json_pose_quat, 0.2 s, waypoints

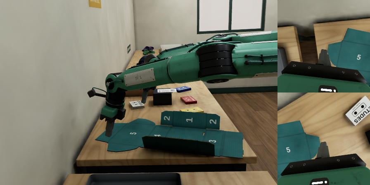R 846 -148 895, 27 0 -96, -1 -100 0, 0. L 850 273 894, 27 -1 -96, -1 -100 1, 0. Base. Camera 403 1151 1316, 33 -91 -26, -94 -32 -5
{"right": {"position": [0.846, -0.148, 0.895], "rotation": [0.001, -0.991, 0.005, -0.136], "gripper": 0.000}, "left": {"position": [0.850, 0.273, 0.894], "rotation": [0.006, 0.990, -0.006, 0.138], "gripper": 0.000}, "base": [0.000, 0.000, 0.000]}

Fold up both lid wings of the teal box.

{"right": {"position": [0.847, -0.142, 0.852], "rotation": [0.002, -0.991, 0.005, -0.135]}, "left": {"position": [0.853, 0.267, 0.851]}}
